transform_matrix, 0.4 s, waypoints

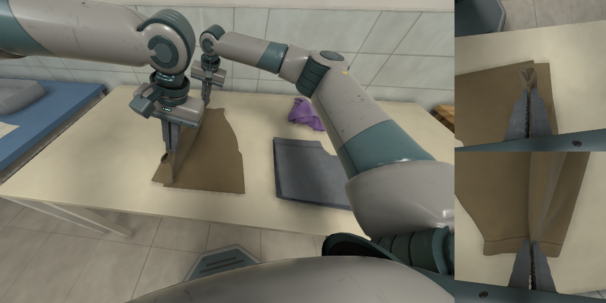R 773 -45 911, 25 18 -95, 32 91 26, 4. L 441 78 981, 8 25 -96, 32 91 26, 4. Base. Head -12 50. Camera 132 -14 1303, 63 -14 -77, -21 -98 0
right matrix: -0.914 0.321 0.248 0.773 0.370 0.911 0.184 -0.045 -0.167 0.260 -0.951 0.911; gripper: 0.004
left matrix: -0.945 0.317 0.084 0.441 0.328 0.911 0.249 0.078 0.003 0.263 -0.965 0.981; gripper: 0.004
base: 0.000 0.000 0.000
head: -0.210 0.871

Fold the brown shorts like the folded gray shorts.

right matrix: -0.914 0.320 0.250 0.772 0.370 0.910 0.187 -0.047 -0.167 0.263 -0.950 0.912; gripper: 0.001
left matrix: -0.945 0.316 0.086 0.441 0.328 0.910 0.252 0.076 0.002 0.267 -0.964 0.982; gripper: 0.000
